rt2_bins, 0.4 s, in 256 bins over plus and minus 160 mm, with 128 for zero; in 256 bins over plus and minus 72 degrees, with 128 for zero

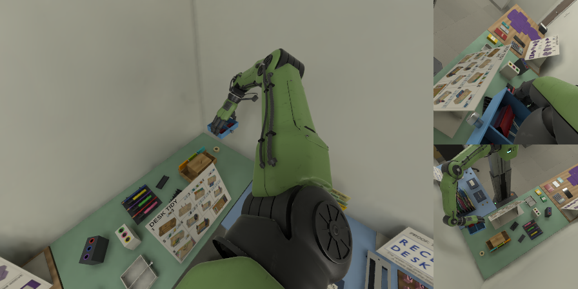R 456 -529 444, 14 -9 -99, 4 100 -8, 96, tips 17 -25 116, 22 116 117, 5 115 120, -11 115 118. Base. Head -49 46. Camera 104 -61 915, 46 -52 -72, -75 -66 0

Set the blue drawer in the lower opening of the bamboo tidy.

0 133 136 138 128 128 134 0 128 128 128 128 128 128 128 128 128 128 128 128 128 128 128 128 128
